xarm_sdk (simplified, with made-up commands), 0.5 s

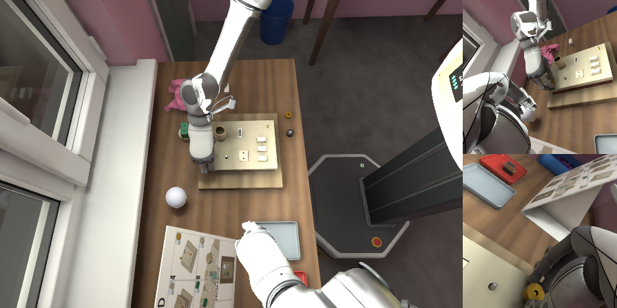R 665 -7 85, 0 -1 -100, 5 100 -1, 17, tips 16 35 134, 26 69 135, 7 67 135, -11 44 65. L 533 269 288, 0 0 -100, -50 86 0, 74, tips 9 10 133, 16 -112 134, 6 -47 80, -11 -43 71. Base. Camera 578 290 871, 2 -37 -93, -100 0 -3
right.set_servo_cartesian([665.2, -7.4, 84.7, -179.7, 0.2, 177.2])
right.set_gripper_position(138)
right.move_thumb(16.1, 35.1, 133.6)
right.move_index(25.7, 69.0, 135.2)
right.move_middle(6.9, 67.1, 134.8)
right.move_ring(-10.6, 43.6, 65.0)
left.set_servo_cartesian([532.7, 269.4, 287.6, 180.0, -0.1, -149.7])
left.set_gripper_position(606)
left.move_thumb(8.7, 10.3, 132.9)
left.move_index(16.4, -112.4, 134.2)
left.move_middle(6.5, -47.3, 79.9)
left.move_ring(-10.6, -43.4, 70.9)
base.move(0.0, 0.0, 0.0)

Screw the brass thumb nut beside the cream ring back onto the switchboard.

right.set_servo_cartesian([663.3, -6.7, 84.4, -179.9, 0.4, 123.8])
right.set_gripper_position(12)
right.move_thumb(16.9, 50.3, 128.9)
right.move_index(24.4, 61.8, 133.2)
right.move_middle(6.9, 63.0, 132.5)
right.move_ring(-10.6, 45.6, 60.6)
left.set_servo_cartesian([532.2, 268.9, 288.0, 180.0, -0.1, -149.7])
left.move_thumb(8.8, 9.8, 133.3)
left.move_index(16.1, -112.4, 134.2)
left.move_middle(6.3, -46.8, 79.9)
left.move_ring(-10.6, -43.8, 70.6)
